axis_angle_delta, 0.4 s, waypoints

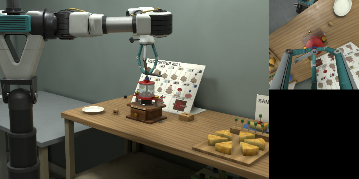R 340 -561 248, -1 -3 -100, 98 -21 -1, 18, tips 0 -14 199, 14 9 199, -13 8 199. Base. Camera -1521 -477 566, 98 -1 -21, -1 -100 1

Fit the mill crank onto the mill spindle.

position: 0.0 0.0 -0.8; rotation: -0.95 0.30 0.04 0.1; gripper: 0.4; thumb: 0.0 1.2 -0.4; index: -1.7 -1.1 -0.7; middle: 1.7 -1.0 -0.7
